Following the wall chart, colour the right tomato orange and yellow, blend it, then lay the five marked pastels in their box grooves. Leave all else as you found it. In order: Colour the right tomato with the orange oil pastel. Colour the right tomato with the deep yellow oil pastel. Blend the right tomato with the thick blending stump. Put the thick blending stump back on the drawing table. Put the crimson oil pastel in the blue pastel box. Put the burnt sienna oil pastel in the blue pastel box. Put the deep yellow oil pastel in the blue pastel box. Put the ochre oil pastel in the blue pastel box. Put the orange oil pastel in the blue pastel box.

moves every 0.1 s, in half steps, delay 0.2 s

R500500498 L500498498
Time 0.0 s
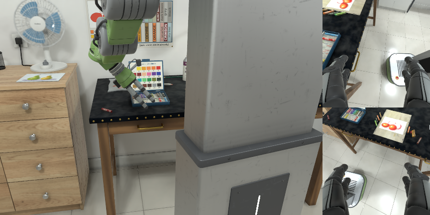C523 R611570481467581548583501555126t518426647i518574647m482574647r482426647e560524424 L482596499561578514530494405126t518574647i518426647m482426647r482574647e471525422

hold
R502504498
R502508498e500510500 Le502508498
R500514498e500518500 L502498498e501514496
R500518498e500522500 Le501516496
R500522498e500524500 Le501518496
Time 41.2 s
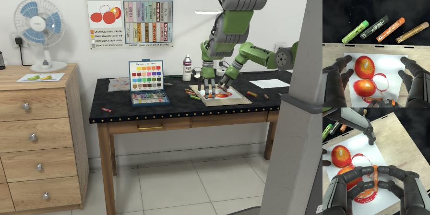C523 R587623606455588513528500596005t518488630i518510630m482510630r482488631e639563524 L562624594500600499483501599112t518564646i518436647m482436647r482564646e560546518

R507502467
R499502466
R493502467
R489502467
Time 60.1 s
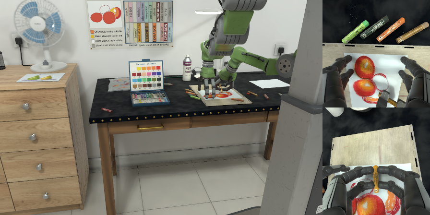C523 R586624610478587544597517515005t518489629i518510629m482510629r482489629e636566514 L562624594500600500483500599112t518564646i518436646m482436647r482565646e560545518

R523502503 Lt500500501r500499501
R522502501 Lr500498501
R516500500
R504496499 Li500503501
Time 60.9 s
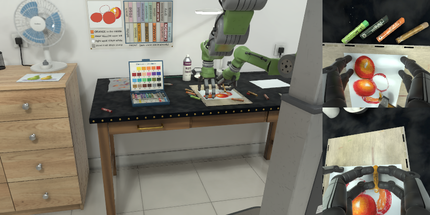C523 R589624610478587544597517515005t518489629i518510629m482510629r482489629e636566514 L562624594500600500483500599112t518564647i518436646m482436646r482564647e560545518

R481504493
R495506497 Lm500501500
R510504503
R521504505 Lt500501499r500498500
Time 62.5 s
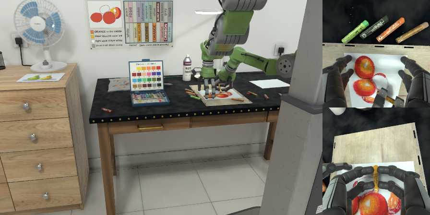C523 R585624609478587544597517515005t518489629i518510630m482510629r482489629e635566513 L562624594500600500483500599112t518564647i518436647m482436647r482564647e560545518

R516498502
R504496499 Lt500500499r500497500
R481496493
R464498485
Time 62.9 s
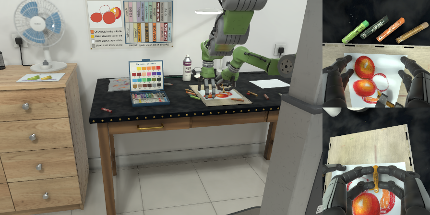C523 R589624610478587544597517515005t518489629i518510630m482510629r482489629e637566513 L562624594500600500483500599112t518564647i518436647m482436647r482564647e560545518

R472502488 Lm500501500
R491506495 Lt500500501r500496501
R508504501 Li500504500
R519504503
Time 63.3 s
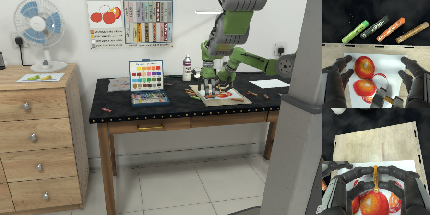C523 R583624608478587544597517515005t518489629i518510630m482510629r482489629e635566513 L562624594500600500483500599112t518564646i518436647m482436646r482564646e560545518

R525504505
R525502505t500508494m500488494
R517500504
R504496499 Lm500501501
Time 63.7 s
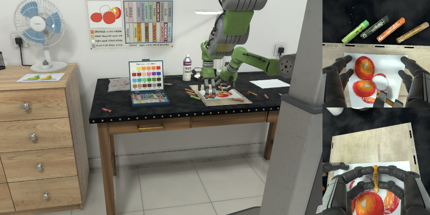C523 R587624609478587544597517515005t518489629i518510630m482510629r482489629e636566513 L562624594500600500483500599112t518564647i518436646m482436646r482564646e560545518

R485496492 Lr500497502
R468498486 Li500504502
R474502489
R491506495 Lr500497501
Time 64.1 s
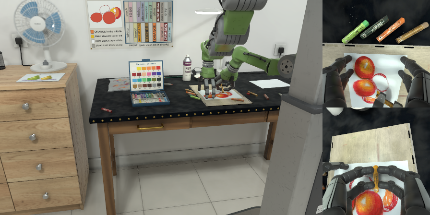C523 R585623608478587544597517515005t518489629i518510630m482510630r482489629e636566512 L562624594500600500483500599112t518564647i518436646m482436646r482564647e560546518

R500506498
hold
Lr500497500
hold
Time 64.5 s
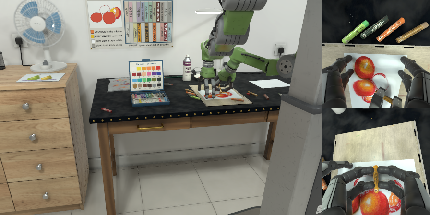C523 R584624607478587544597517515005t518489629i518510630m482510629r482489629e635566512 L562624594500600500483500599112t518564647i518436647m482436647r482563647e560545518

R502504500 Li500503501
R510504501
R520504501 Lr500498501
R527504502
R525504503
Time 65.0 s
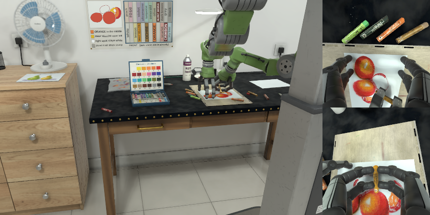C523 R585624607478587544597518515005t518489629i518510630m482510629r482489629e636566512 L562624594500600500483500599112t518564647i518436647m482436647r482564647e560545518

R516500502 Lt500500499m500502500
R506496499
R490496497
R479498497 Li500503500r500498500
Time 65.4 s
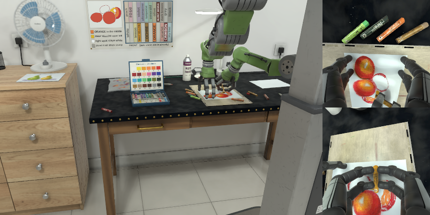C523 R589624608478587544597517515005t518489629i518510630m482510629r482489629e637566512 L562624594500600500483500599112t518564646i518436647m482436647r482564647e560545518

R484502498
R496506499
R510506497 Lt500500501m500501501
R521506493
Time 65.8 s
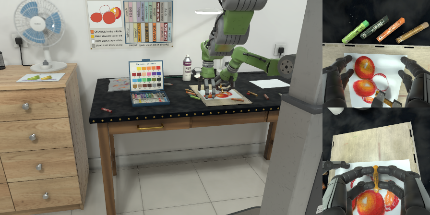C523 R586624608478587544597517515005t518489629i518510630m482510629r482489629e636566512 L562624594500600500483500599112t518564646i518436646m482436646r482564646e560545518

R526506486 Li500502501
R524504484
R514500488 Lr500498501
R501498496 Li500502501
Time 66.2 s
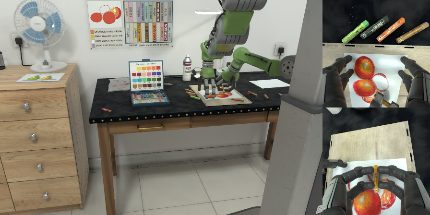C523 R589624606478587544597518515005t518489629i518510630m482510629r482489629e638567509 L562624594500600500483500599112t518564647i518436646m482436647r482564646e560545518

R478498505
R459498510
R467502509
R488506504
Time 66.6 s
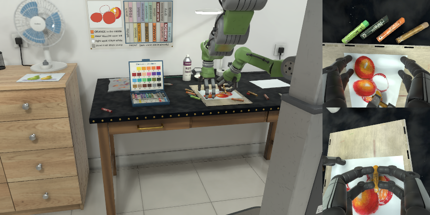C523 R588624606478587544597517515005t518489629i518510630m482510630r482489629e637566511 L562624594500600500483500599112t518564647i518436647m482436647r482564647e560545518

R508506499 Lt500500499
R518504496
R523504491
R523504489
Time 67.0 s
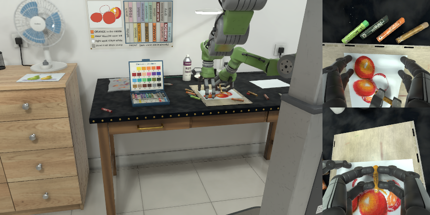C523 R585624607478587544597518515005t518489629i518510630m482510629r482489629e636566512 L562624594500600500483500599112t518564647i518436647m482436647r482564647e560545518

R520504487
R518504485 Lt500500501r500499501
R512500488e509510489
R505494495e503508495
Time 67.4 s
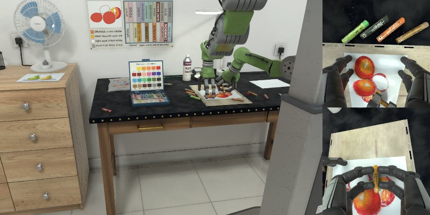C523 R589624605478587544597518515005t518489629i518510630m482510629r482489629e639567508 L562624594500600500483500599112t518564646i518436647m482436647r482564647e560545518

R502486498 Lr500499500
R503476495
R527472474493498493500
R550470453484498486500
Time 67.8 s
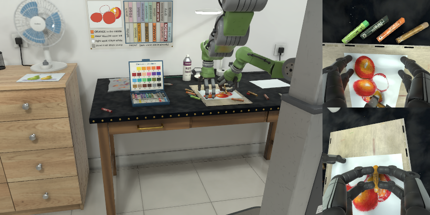C523 R591622604478587544597517515005t518489629i518510630m482510630r482489629e639568507 L562624594500600500483500599112t518564647i518436647m482436647r482564647e560546518

R561470443480498485500
R560470441478498485500i500488493m500487493r500514493
R560470441477498483500 Lt500500499
R557472446477498483500
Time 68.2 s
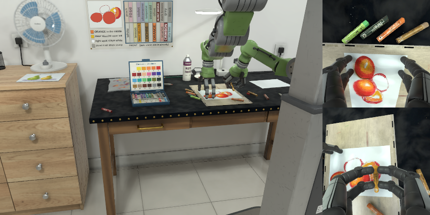C523 R601616594485593534598511515005t518489629i518510630m482510630r482489629e643566502 L562624594500600500483500599112t518564647i518436647m482436647r482564647e560546518

R536482467
R512494488493500495500 Li500501501m500501500
Lt500500501
hold
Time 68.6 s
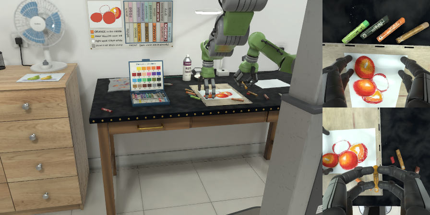C523 R611611584493597523599504515005t518489629i518510630m482510630r482489630e645564500 L562624594500600500483500599111t518564646i518436647m482436647r482564647e560546518

R501500504 L499510492
R508506525496500499500 L499496492i500501500
R517514552494500497500 L499474492
R525520575492500497500 L495440495m500499500
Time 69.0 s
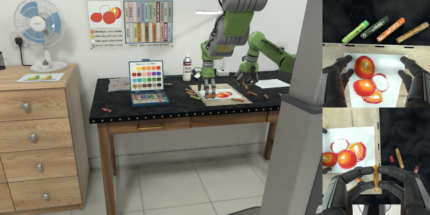C523 R612612585494598521599503515005t518489629i518510630m482510630r482489630e644564503 L562624593500600500483500599112t518564647i518437647m482437647r482564647e560547517

R528522585492498497500 L488420490502498500500i500499500r500501500
R529522589491498495500 L464422477504492499500
R528522587491500495500 L440432460508486499500
R527522579491500495500 L420446451510484499500
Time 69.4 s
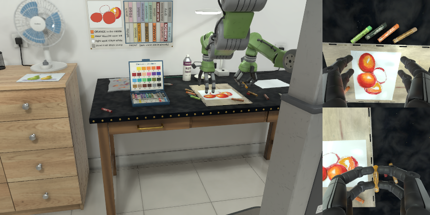C523 R617617602496599514599502515005t518489629i518510630m482510630r482489630e641559522 L560612592500600502482498598111t518564647i518437647m482436647r482563647e559549512

R522522568494500497500 L414456447510484501500
R515530546494500497500 L412462446508482501500
R510536525492500497500 L411464444508482501500
R503534510492500497500t500507496m500487492r500514492 L412462446510482503500
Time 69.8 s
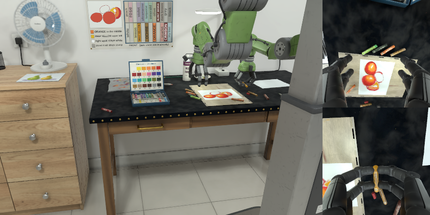C523 R622622619499600506599500515005t518489629i518510630m482510630r482489630e639549541 L544600582499599510470490595112t518564647i518436647m482436647r482564647e552555499

R500524502496500499500 L412462446510482503500
R500512498 L412462446508482503500
R501502496500500500500 L413462444508482503500
L414464446511482505500
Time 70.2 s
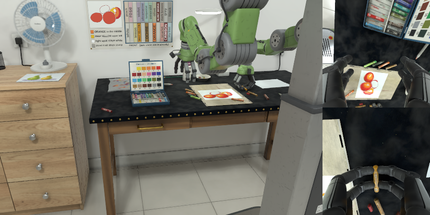C523 R623629621500600499599500515005t518489629i518510629m482510630r482489630e638545548 L525592571497598518458482589112t518564647i518436647m482436647r482564647e546557489

L414464447511482505500
L414462447509482505500
L414462447509484505500
L416464447511484507500
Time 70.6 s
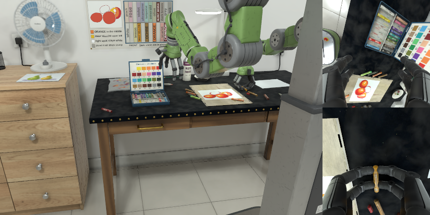C523 R623629621500600499599500515005t518489629i518510629m482510630r482489630e638545548 L506584560491596526447474581112t518564647i518436647m482436647r482564647e542558481

L416464447509482507500
L416462447509482507500
L418464449509484507500
L423466452509484507500
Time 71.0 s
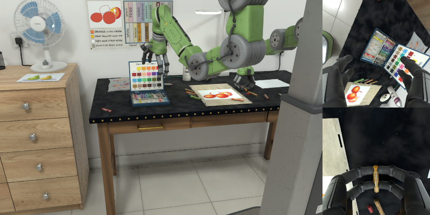C523 R623629621500600499599500515005t518489629i518510629m482510630r482489630e638545548 L487576549484594531438466571112t518564647i518436647m482436647r482564647e537557477

L431468457509486507500
L442472462507488505500
Re498496502 L453478468505490505500e478500499
L473488482
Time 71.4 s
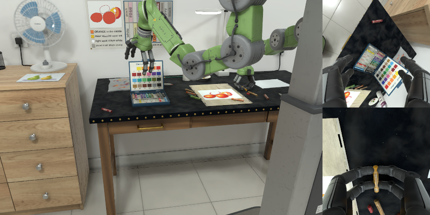C523 R623629621500600499599500515005t518489629i518510629m482510630r482489630e638545548 L470569539477590536433458561112t518564647i518436647m482436647r482564647e532556474

hold
hold
hold
L502498500500498500500
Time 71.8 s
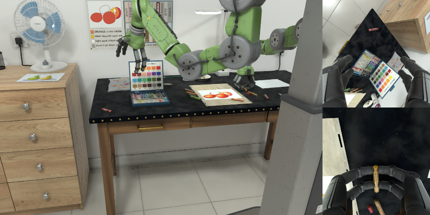C523 R623629621500600499599500515005t518489629i518510629m482510630r482489630e638545548 L465567536474589536432456558112t518564647i518436647m482436647r482564647e530556474

Rt500505497i500491496m500490494r500511494
Rt500502499i500497499m500496498r500504498
Rt500499500i500501500m500501500r500499500
Rt500499500
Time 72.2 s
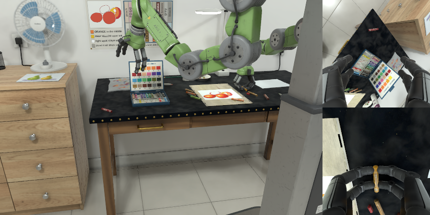C523 R623629621500600499599500515005t518489629i518510630m482510630r482489630e638545548 L465567536474589536431456558112t518564647i518436647m482436647r482564647e530556474

Rt500498500i500502500m500502500r500498500
Rt500498500i500502500m500502500r500498500
Rt500494500i500507500m500506500r500494500
Rt500493500i500508500m500507500r500492500 L502498498
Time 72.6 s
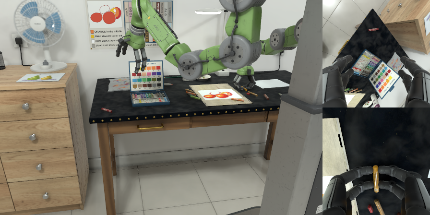C523 R623629621500600499599500515009t518487629i518512630m482512630r482487630e638545548 L465567536474589536431456558112t518564647i518436647m482436647r482564647e530556474

Rt500496501i500508501r500492501
Ri500506501m500503501r500494501
Ri500505501r500496501
Ri500502501
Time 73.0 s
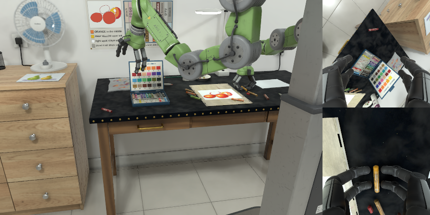C523 R623629621500600499599500515023t518480630i518519630m482519630r482480630e638545548 L465567536474589536431456558112t518564647i518436647m482436647r482564647e530556474

hold
Ri500499501
Rr500500501
R502496498t500499500m500501500
R500468498e501504492
R495438497502496500500r500501500
R475432483504482501500r500502499
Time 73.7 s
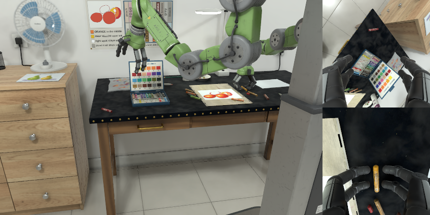C523 R623628620500600499599500515024t518480630i518521631m482520631r482478631e638546547 L465567536474589536431456558112t518564647i518436647m482436647r482564647e530556474

R455446470504468501500i500500499
R442468464506458503500
R436488463506454503500
R436498461506454503500
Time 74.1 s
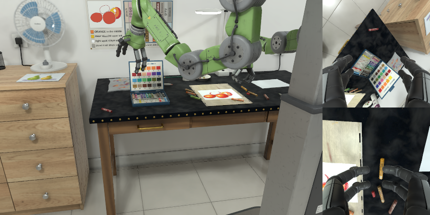C523 R617616617499600503595500531025t518480630i518521631m482520631r482479631e636549539 L465567536474589536431456558112t518564647i518436647m482436647r482564647e530556474

R436498463507454505500
R436498463507452507500
R436498461505452507500
R436498461505454507500
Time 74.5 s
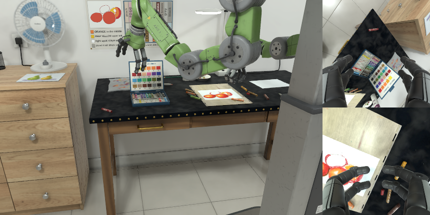C523 R602615609495600508578499562025t518480630i518521630m482520631r482479630e633553531 L465567536474589536431456558112t518564647i518436647m482436647r482564647e530556474

R436498463505454509500
R436500463503454510500
R438498464503454510500
R438498462503452510500
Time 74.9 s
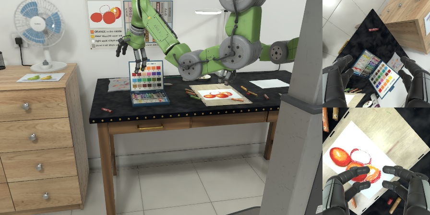C523 R587615601486599509551500586025t518480630i518521630m482520631r482479630e630556526 L465567536474589536431456558112t518564647i518436647m482436647r482564647e530556474

R438498464501454510500
R443500468501458508500
R454498472501464508500
R473498484499480506500
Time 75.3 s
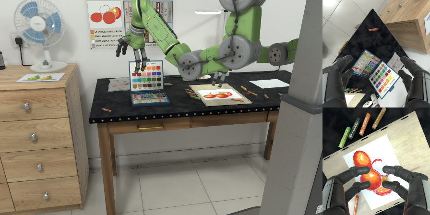C523 R573615593477597504519500598025t518480630i518521630m482520631r482479630e627556524 L465567536474589536431456558112t518564647i518436647m482436647r482564647e530556474

R493498493498494502500
hold
hold
hold
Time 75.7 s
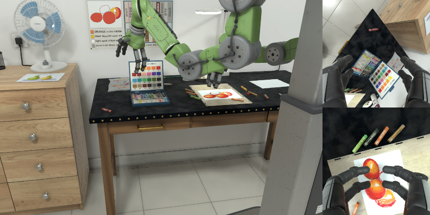C523 R568615590474597501506500600025t518480630i518521630m482520631r482479630e625556524 L465567536474589536431456558112t518564647i518436647m482436647r482564647e530556474

hold
R504498499
R506498499
hold
hold
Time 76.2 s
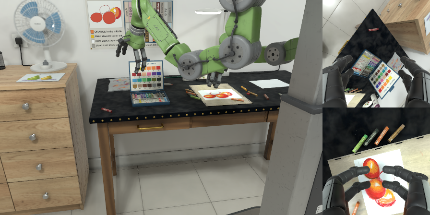C523 R568615591474597501506500600025t518480630i518521630m482520631r482479630e626556524 L465567536474589536431456558112t518564647i518436647m482436647r482564647e530556474

hold
B502502500
B508505500
B517511500
B527517500
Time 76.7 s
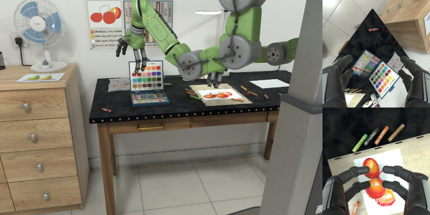C523 R568614591474597501506500600025t518480630i518521630m482520631r482479630e624556525 L464567537474589536431456558112t518564647i518436647m482436647r482564647e528556475

B535522500
B541526500
B546530500
B550532500
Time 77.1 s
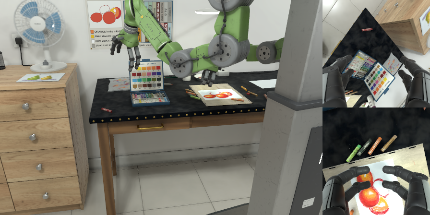C523 R556615600474597501506500600025t518480630i518521630m482520631r482479630e611556536 L453567546473589536431456558112t518564647i518436647m482436647r482564647e515556485

B552533500
B552533501
B551532501
B548530500
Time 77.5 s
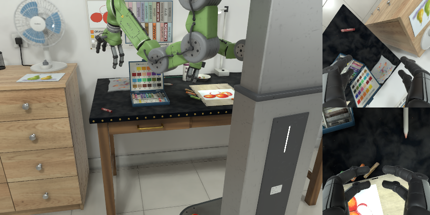C523 R535615616474597501506500600025t518480630i518521630m482520631r482479630e590556552 L432567562474589536431456558112t518564647i518436647m482436647r482564647e494556501

B543528500
B537524500
B531520500
B522514500
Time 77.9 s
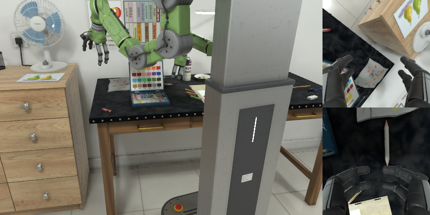C523 R516615631475597501506501600025t518480630i518521630m482520631r482479630e572556566 L413568577474590536431457558112t518564647i518436647m482436647r482564647e477556515

B513508500
hold
hold
hold
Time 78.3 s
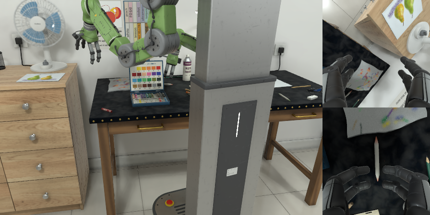C523 R508615637475597501506501600025t518480630i518521630m482520631r482479630e567556570 L405568583474590536431457558112t518564647i518436647m482436647r482564647e471556520

hold
hold
hold
hold
